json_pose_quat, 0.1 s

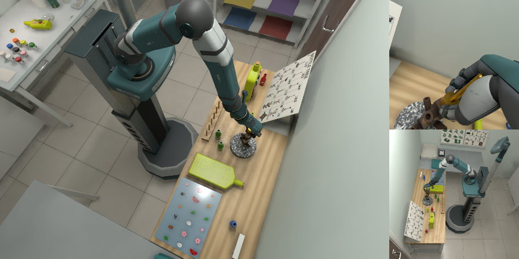R 587 31 257, -1 21 -98, 96 -27 -6, 19, tips 15 29 124, 22 62 125, 4 65 124. Base. Camera 550 -421 1163, -21 35 -91, 91 41 -6
{"arm": {"position": [0.587, 0.031, 0.257], "rotation": [0.085, -0.794, -0.600, -0.060], "gripper": 0.019, "thumb": [0.015, 0.029, 0.124], "index": [0.022, 0.062, 0.125], "middle": [0.004, 0.065, 0.124]}, "base": [0.000, 0.000, 0.000]}

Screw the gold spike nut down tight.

{"arm": {"position": [0.586, 0.028, 0.257], "rotation": [0.134, -0.860, -0.439, -0.223], "gripper": 0.005, "thumb": [0.016, 0.043, 0.120], "index": [0.021, 0.055, 0.123], "middle": [0.004, 0.061, 0.123]}}
